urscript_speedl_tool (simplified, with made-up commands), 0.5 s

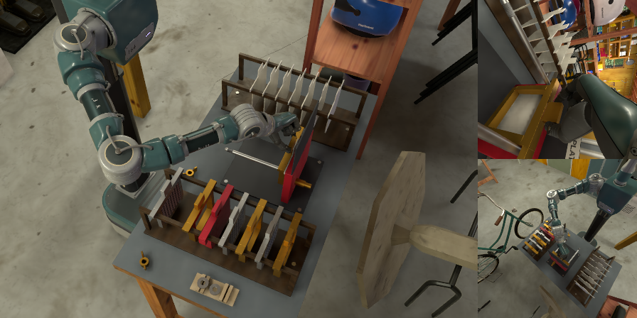R 156 1053 790, 53 82 -21, 39 -2 92, 21, tips 16 21 124, 16 70 125, 6 45 63, -10 43 56, -22 41 51. Base. Camera 2048, 0 82 57, 100 0 0

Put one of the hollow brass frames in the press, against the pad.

speedl(in_tool([0.006, 0.000, 0.010, 0.00, 0.00, 0.00]), a=5)
rq_move(238)
set_thumb([0.000, 0.000, 0.000])
set_index([0.000, 0.000, 0.000])
set_middle([0.000, 0.000, 0.000])
set_ring([0.000, 0.000, 0.000])
set_little([0.000, 0.000, 0.000])
set_base([0.000, 0.000, 0.000])
